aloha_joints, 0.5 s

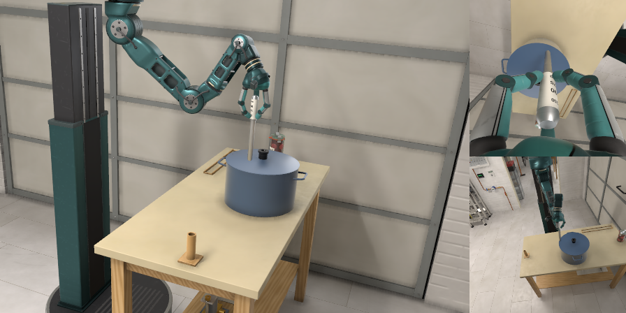R joints -10 42 107 -21 -112 -164, 558 44 384, 0 -1 -100, -94 35 0, 18, tips 0 -17 151, 15 9 151, -15 9 151. Torso joints 762. Base. Camera 958 -1524 793, -26 91 -33, 95 30 7
[-0.172, 0.735, 1.873, -0.367, -1.959, -2.869, 0.12, 0.000, -0.017, 0.151, 0.015, 0.009, 0.151, -0.015, 0.009, 0.151, 0.762, 0.000, 0.000, 0.000]

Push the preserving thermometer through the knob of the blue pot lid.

[-0.382, 0.858, 1.674, -0.342, -1.883, -2.837, 0.02, 0.000, -0.004, 0.145, -0.001, -0.001, 0.142, 0.002, -0.002, 0.141, 0.762, 0.000, 0.000, 0.000]
